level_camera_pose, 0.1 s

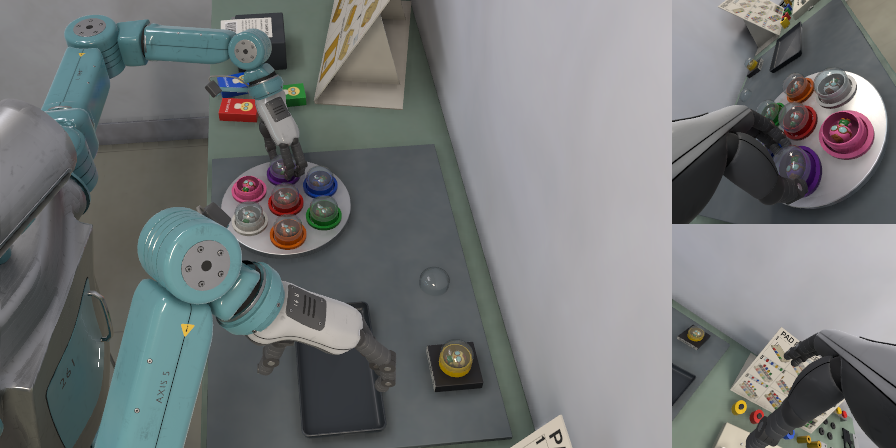R -15 666 393, 0 100 0, 100 0 -7, 96, tips 15 -12 123, 21 106 124, 4 106 125. L -106 994 1032, 0 100 0, -59 0 81, 44, tips 15 -18 124, 22 -77 125, 4 -77 125. Base. Camera 1896, 0 75 66, 100 0 0
R496666348500600500600500493096t500500500i500500500m500500500 L474749508500600500441500581044t500500500i500500500m500500500 B500500500

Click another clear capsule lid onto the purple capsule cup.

L474751508500600500441500581029t501481497i499512498m500507498
